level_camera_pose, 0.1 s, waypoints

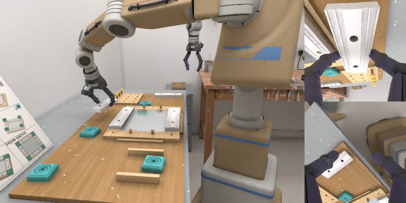R 230 203 1243, 0 100 0, 66 0 -75, 57, tips 0 -37 146, 0 36 147. L -220 289 903, 14 90 41, -94 -1 35, 46, tips 0 31 146, 0 -31 146. Base. Camera 374, -1 30 95, 100 3 0
R557551561500600500566500425057t500500500i500500500 L445572476514590541406499535046t500500500i500500500 B500500500

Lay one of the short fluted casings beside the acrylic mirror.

L453569469524590536417500555031t500483495i500525493
